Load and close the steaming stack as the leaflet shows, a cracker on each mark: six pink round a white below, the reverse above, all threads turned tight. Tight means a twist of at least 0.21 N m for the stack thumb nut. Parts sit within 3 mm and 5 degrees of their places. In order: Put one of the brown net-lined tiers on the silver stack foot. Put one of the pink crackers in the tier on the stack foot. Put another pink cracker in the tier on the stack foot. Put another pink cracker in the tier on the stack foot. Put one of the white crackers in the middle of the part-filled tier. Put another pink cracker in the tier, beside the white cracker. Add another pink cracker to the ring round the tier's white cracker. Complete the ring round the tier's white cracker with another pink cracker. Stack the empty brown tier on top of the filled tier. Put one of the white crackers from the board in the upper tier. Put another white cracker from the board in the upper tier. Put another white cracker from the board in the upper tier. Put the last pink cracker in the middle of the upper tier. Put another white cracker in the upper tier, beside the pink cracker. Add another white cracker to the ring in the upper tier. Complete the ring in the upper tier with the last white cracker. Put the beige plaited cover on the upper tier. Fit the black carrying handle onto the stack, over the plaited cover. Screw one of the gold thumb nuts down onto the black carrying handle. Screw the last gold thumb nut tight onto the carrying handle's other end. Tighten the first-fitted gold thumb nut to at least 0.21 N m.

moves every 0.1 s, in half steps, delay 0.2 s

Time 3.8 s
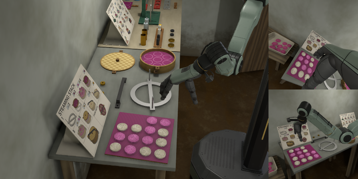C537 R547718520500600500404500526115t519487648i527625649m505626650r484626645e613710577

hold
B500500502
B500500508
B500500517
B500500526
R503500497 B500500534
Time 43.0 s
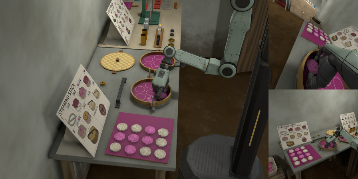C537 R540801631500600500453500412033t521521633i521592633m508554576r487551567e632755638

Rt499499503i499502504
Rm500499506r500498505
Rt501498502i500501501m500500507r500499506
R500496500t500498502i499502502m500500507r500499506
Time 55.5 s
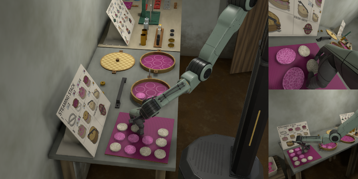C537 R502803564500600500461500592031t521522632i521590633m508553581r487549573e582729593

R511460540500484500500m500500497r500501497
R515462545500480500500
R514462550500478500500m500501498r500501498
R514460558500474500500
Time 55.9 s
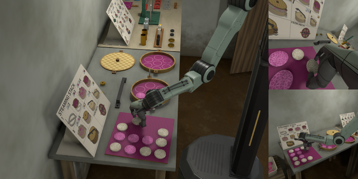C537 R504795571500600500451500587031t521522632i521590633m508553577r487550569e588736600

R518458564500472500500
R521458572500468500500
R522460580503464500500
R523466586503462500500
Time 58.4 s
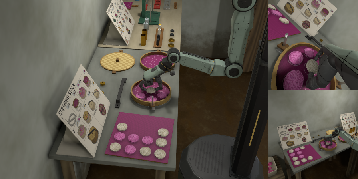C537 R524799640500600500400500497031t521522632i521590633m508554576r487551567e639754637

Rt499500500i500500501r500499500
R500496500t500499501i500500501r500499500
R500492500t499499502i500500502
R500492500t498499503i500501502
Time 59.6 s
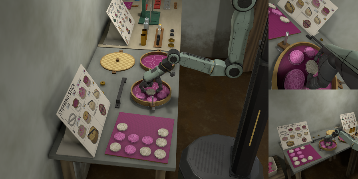C537 R524797640500600500400500497038t520517639i520597641m508552586r487548576e638754637

R482432434500518500500i500499500m500500502r500500502
R479448418500520497500
R474458409498522499500m500500501
R473466403500524500500
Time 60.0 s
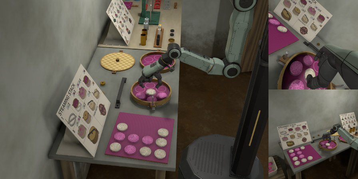C537 R522784632499600500400499506040t520515641i519597643m508552589r487549579e634755638

R473472400500524500500
R474478399498526499500
R473486398498526499500
R473494398500526500500
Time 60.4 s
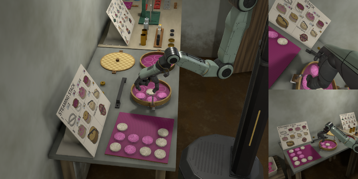C537 R516776611500600501403499524041t520515641i519597643m508552589r487548579e621754633

R473502398500526500500
R473508398498524499500
R474516399498524499500
R475524404499524502500
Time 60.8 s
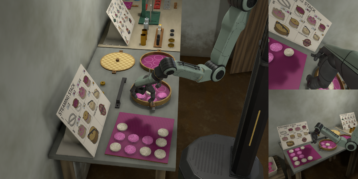C537 R509775585500600501411500546041t520515641i519597643m508552589r487548579e603748617

R477528409499524502500
R479530418500520500500
R481532425500518500500
R483534435497516500500
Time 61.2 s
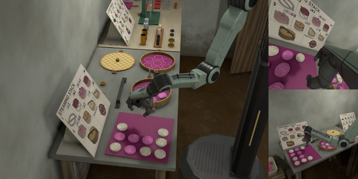C537 R504780567500600501420500560041t520515641i519597643m508552589r487548579e595742606

R484534443497514500500
R486532450499512502500
R490536461499510502500
R495542478
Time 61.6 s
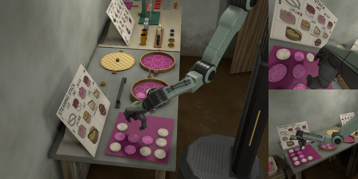C537 R500787552501600501428500570041t520515641i519597643m508552589r487548579e587732593

R498534490
hold
hold
R502500501500502500500
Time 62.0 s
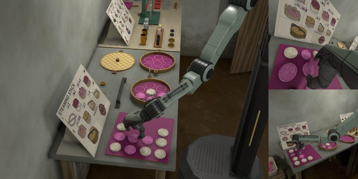C537 R499795546500600501432500573041t520515641i519597643m508552589r487548579e582725587

R500500500
hold
hold
R500508503
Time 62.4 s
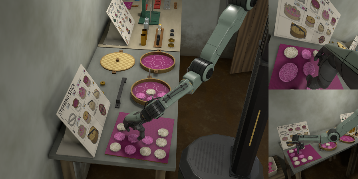C537 R498795546500600500432500574041t520515641i519597643m508552589r487548579e582725586

R502520501
R500526500
R498526499t500501500
R500522500t501504494i501497494
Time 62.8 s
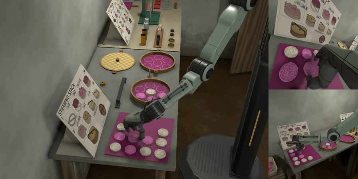C537 R499798546500600500432500574041t520515641i519597643m508552589r487548579e582724586

R500514500t502505492i502496492
R502516501t502505492i502496492
R500514500t501505493i501496493
R500510500t500503497i500497498
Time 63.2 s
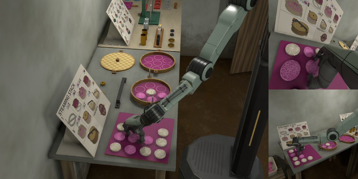C537 R499802546500600500432500574035t521519636i520593637m508552589r487548579e581723585

R500506500t499501502i500498501
Rt499502503i500495502m500500497r500500497
Rt500505502i501493501m500500496r500500496
hold
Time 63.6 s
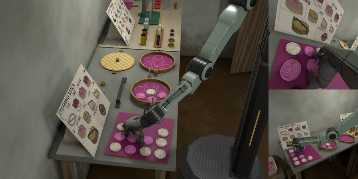C537 R498804546500600500432499574032t521521632i521592633m508552589r487548579e580722584

Rt501506498i501493498m500500496r500500497
Rm500500496r500500497
R502498507500496500500
R503480515500492500500i501494499m500500496r500501497
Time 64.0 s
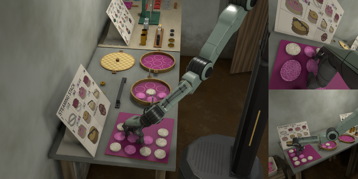C537 R498803546500600500432500574031t521522633i521591634m508552585r487548575e580722584

R501468527500486500500
R504474539498480499500m500500496r500501497
R505484548500476500500
R504486549500474500500m500501497r500501497
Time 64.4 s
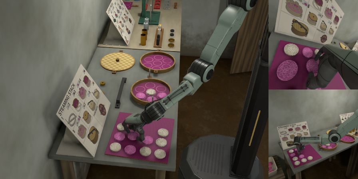C537 R498800549500600500428500569031t521522632i521591633m508553580r487549571e584729590

R503484554500472500500
R504484565500466500500
R506482575500462500500r499501499
R508482582500458500500
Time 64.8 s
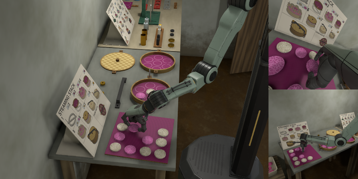C537 R499796559500600500416500554032t521522632i522591633m508553576r487550568e593740603

R507482586500456500500
R508486589500454500500
R506488588500454500500
R507490586500456500500
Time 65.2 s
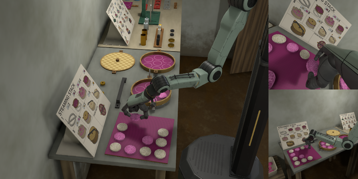C537 R501792579500600500402500520032t521522632i522591633m508554576r486551567e606750623

R507492586500456500500
R507496586500456500500
R506498585500456500500
R507500583500456500500
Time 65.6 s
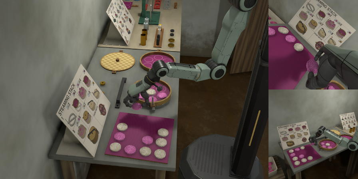C537 R503790598500600500401500486032t521522632i522591633m508554576r486551567e613752632

R506502585500456500500
R506504588500454500500
R506506590500452500500
R507510593503452500500
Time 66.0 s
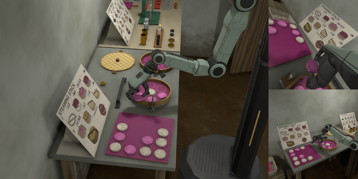C537 R504790615500600499410500457032t521522632i522591633m508554576r486551567e613753637

R507514596503450500500
R508516597501448498500
R506520585500456497500
R503524559501468498500
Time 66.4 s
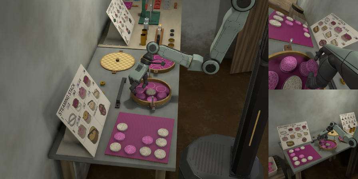C537 R506792635499600500432499427032t521522632i522591633m508554576r486551567e606751643

R502522533501482498500
hold
hold
R501500498503500500500
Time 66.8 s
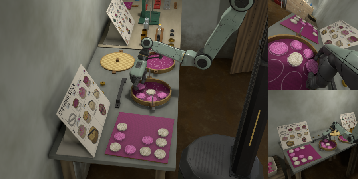C537 R507797649499600499452499412032t521522632i522591633m508554576r486551567e598748650

hold
hold
hold
R500510500
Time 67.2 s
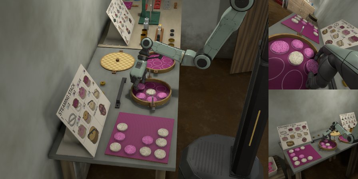C537 R507797649500600500452500412032t521522632i522591633m508554576r486551567e598748650

R500520500
R500522500
R500516500t501505499i500496499
Rt500502500i500499500
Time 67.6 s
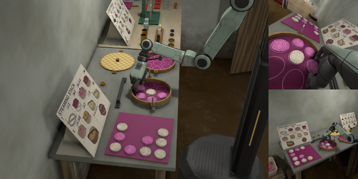C537 R507800649500600500452500412032t521522632i522591633m508554576r486551567e598748650

R500498500t500500501i500500501
R500494500t499499502i500500502
R500492500t498499502i500500502
R500494500t497499503i500501503
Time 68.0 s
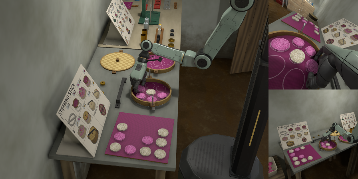C537 R507800649500600500452500412034t521520633i521592635m508554576r486551567e598748650

Rt499499503i499502504
Ri499502502m500499505r500498505
Rt501499502m500500507r501497507
R500496500t500498502i499502501m500500507r501499506
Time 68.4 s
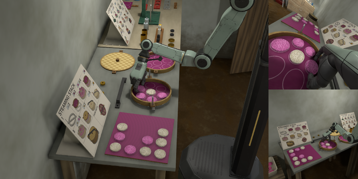C537 R507799649500600500452500412036t519519637i520593638m508553577r486551568e598748650

R500476497t499497504i499504505m500500504r500500504
R497458487498504499500t500497503i500503504m500499504r500500503
R489456457498518499500i500501502m500499504r500499504
R480464427500532500500m500500504
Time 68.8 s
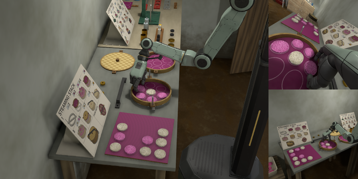C537 R507795648500600500451500413040t519516640i519598642m508553585r486549575e598748649

R477472409500538500500r500500503
R476478403500540500500m500500502
R476482403500542500500m500500501r500500501
R476488406499542502500
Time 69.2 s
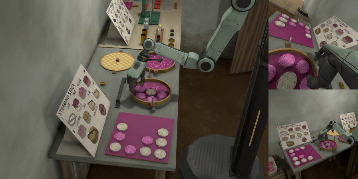C537 R502788630501600500430501429041t520515641i520597642m508552589r487549579e602750642

R475490404499540502500
R474492402500540503500
R473496400500542503500
R474500402499542502500
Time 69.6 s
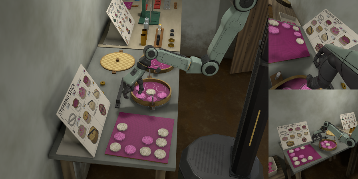C537 R496785608501600500411501454041t520515641i520597642m508552589r487548580e603750635

R473504403499540502500
R474506402502540501500
R474508402502540501500
R475512404499540502500
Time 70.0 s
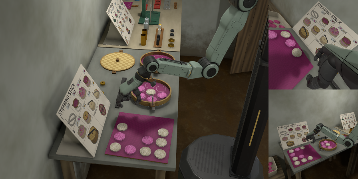C537 R491786590501600500402501480041t520515641i520597642m508552589r487548580e600749628

R475516404499542502500
R476516406502540501500
R479516415502534501500
R481516428499530502500
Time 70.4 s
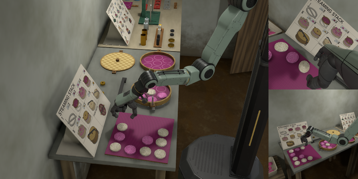C537 R486789568501600500401501512041t520515641i520597642m508552589r487548580e591743615

R484518438499528502500
R486520447500522500500
R489522460500516500500
R494514479
